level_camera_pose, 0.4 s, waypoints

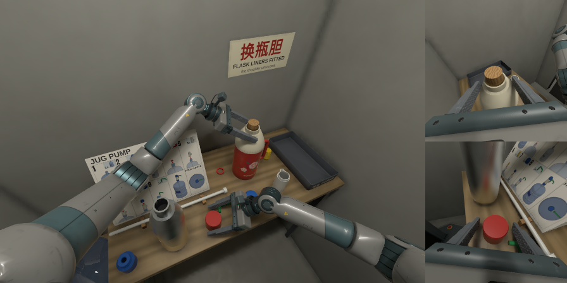R -6 733 286, -76 65 0, 1 0 100, 94. L 162 493 551, 87 49 -1, -2 1 -100, 92. Base. Camera 766, 0 71 71, 100 0 0
R499683322424565500501500600094 L540623388587549499498501400092 B500500500

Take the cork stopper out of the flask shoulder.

R512660325424565511514500599087 L540626388586552498498500400082 B500499500
